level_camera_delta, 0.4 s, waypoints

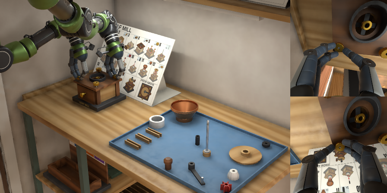R -147 758 1781, -2 100 2, -64 -3 77, 19, tips 0 -18 143, 12 17 145, -12 20 146. L -306 755 1778, -10 99 11, 68 15 -72, 12, tips 0 19 144, 12 -15 146, -12 -7 143. Base. Camera 880, -1 44 90, 100 3 0

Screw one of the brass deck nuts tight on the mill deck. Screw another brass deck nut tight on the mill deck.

R501501501500500500499t500499500i500499500m500500500 L503502504500409499508t500502500i500500500m500493502 B500500500
